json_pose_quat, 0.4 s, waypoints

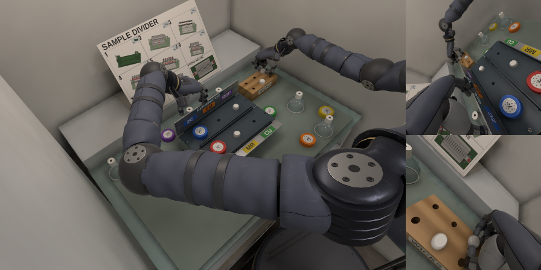R 728 -170 55, 0 0 -100, 92 39 0, 10, tips 17 28 106, 18 63 107, 7 43 71, -10 40 63, -21 39 57. L 601 229 180, 11 1 -99, -14 99 0, 68, tips 15 -5 124, 23 -88 125, 7 -88 125, -10 -39 63, -21 -39 58. Base. Camera 18 456 836, 55 -24 -80, -48 -88 -6
{"right": {"position": [0.728, -0.170, 0.055], "rotation": [0.001, -0.552, -0.834, 0.000], "gripper": 0.010, "thumb": [0.017, 0.028, 0.106], "index": [0.018, 0.063, 0.107], "middle": [0.007, 0.043, 0.071], "ring": [-0.010, 0.040, 0.063], "little": [-0.021, 0.039, 0.057]}, "left": {"position": [0.601, 0.229, 0.180], "rotation": [0.055, -0.070, 0.996, 0.002], "gripper": 0.068, "thumb": [0.015, -0.005, 0.124], "index": [0.023, -0.088, 0.125], "middle": [0.007, -0.088, 0.125], "ring": [-0.010, -0.039, 0.063], "little": [-0.021, -0.039, 0.058]}, "base": [0.000, 0.000, 0.000]}

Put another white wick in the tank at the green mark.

{"right": {"position": [0.727, -0.169, 0.094], "rotation": [0.001, -0.550, -0.835, 0.001], "gripper": 0.000, "thumb": [0.017, 0.033, 0.104], "index": [0.019, 0.057, 0.105], "middle": [0.007, 0.043, 0.067], "ring": [-0.010, 0.040, 0.059], "little": [-0.020, 0.040, 0.055]}, "left": {"position": [0.648, 0.271, 0.150], "rotation": [0.064, -0.150, 0.987, 0.010], "index": [0.023, -0.089, 0.125], "ring": [-0.010, -0.039, 0.065], "little": [-0.021, -0.039, 0.059]}}
